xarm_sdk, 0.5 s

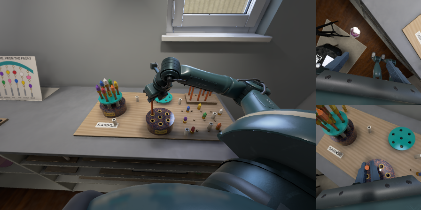R 476 -238 170, 52 8 -85, 15 -99 0, 11. L 466 368 297, 0 0 -100, 0 -100 0, 110. Base. Head -32 40. Camera 101 -44 488, 65 -40 -65, -52 -85 0
right.set_servo_cartesian([476.1, -238.3, 169.9, -179.7, -31.5, 8.3])
right.set_gripper_position(87)
left.set_servo_cartesian([466.1, 367.7, 296.6, -180.0, 0.0, 0.1])
left.set_gripper_position(850)
base.move(0.0, 0.0, 0.0)
head.move(-31.6, 40.3)

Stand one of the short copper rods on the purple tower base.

right.set_servo_cartesian([474.9, -238.4, 139.3, -179.6, -31.5, 8.2])
right.set_gripper_position(1)
left.set_servo_cartesian([466.4, 367.6, 296.4, -180.0, 0.0, 0.1])
